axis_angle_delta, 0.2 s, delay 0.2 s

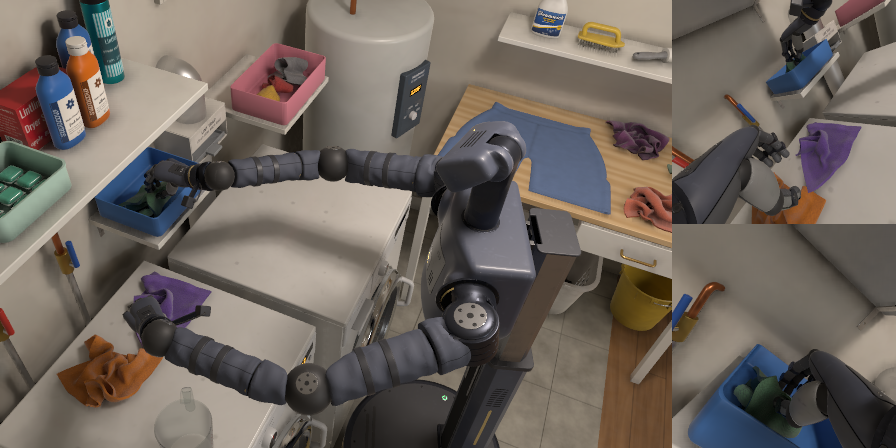R 832 -215 1117, 49 -15 -86, 83 -24 51, 7, tips 15 37 123, 21 59 125, 4 59 124, -12 56 122, -28 57 109. L 746 133 1033, 11 -27 -96, -61 74 -28, 44, tips 15 -17 124, 21 -76 126, 4 -76 126, -13 -76 122, -28 -78 110. Base. Camera 334 937 2224, 1 -70 -71, -100 -8 6

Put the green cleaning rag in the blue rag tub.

right position: 0.5 -0.3 -1.8; rotation: 0.30 0.95 0.00 11.2; gripper: 0.0; thumb: 0.1 0.9 -0.3; index: -0.1 -0.4 -0.2; middle: 0.0 -0.2 -0.1; ring: 0.0 -0.1 0.0; little: 0.0 0.0 0.0
left position: 0.0 0.0 0.0; gripper: 4.4; thumb: 0.0 0.0 0.0; index: 0.0 0.0 0.0; middle: 0.0 0.0 0.0; ring: 0.0 0.0 0.0; little: 0.0 0.0 0.0
base: 0.0 0.0 0.0
